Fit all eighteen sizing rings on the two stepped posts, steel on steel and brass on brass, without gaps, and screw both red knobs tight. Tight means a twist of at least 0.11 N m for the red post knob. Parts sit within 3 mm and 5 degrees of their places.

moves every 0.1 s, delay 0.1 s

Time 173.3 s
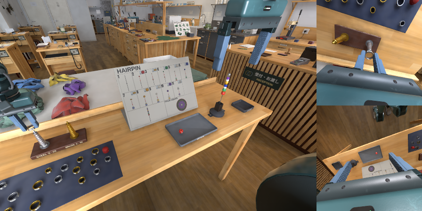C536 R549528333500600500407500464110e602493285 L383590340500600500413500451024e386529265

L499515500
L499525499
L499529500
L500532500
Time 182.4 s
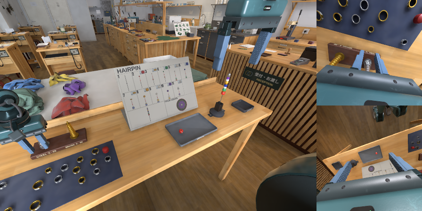C536 R549528333500600500407500464110e602493285 L394605326499600500413499451031e378530255

L544515485
L536515489
L521515493
L510513496
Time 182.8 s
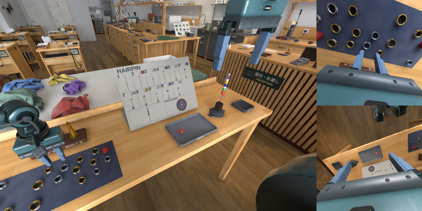C536 R549528333500600500407500464110e602493285 L412611318499600500413499451031e379531255

L503508499
hold
hold
L500506500
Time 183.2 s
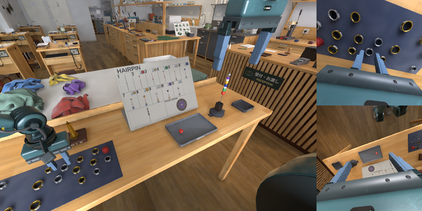C536 R549528333500600500407500464110e602493285 L414614318499600500413499451031e379532257

L500511499e501501502
L500511499
L500507500
hold
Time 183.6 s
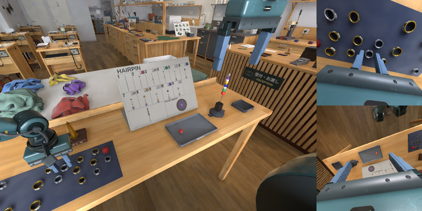C536 R549528333500600500407500464110e603493285 L415618317500600500413500451031e379533257

hold
hold
L500500500500500500486
L500500500
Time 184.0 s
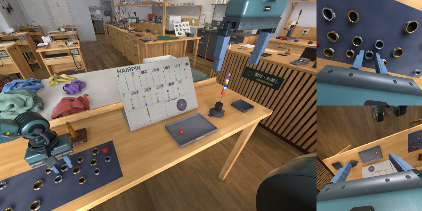C536 R549528333500600500407500464110e603493285 L415619317500600500413500451031e380534258

hold
hold
L500498500500500500491
L500492500
L499485501
